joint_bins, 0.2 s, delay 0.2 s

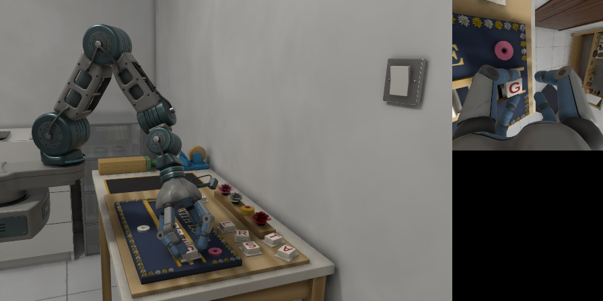R joints -7 35 23 131 26 2 99, 494 -293 70, 11 -56 -82, -72 -62 33, 49, tips 0 -36 157, 32 0 156, 0 32 156, -37 0 157. Torso joints 562. Camera 271 -1071 484, 35 91 -22, 93 -36 3

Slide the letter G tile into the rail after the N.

127 123 135 118 135 140 125 81 128 128 128 128 128 128 128 128 128 127 128 128 128
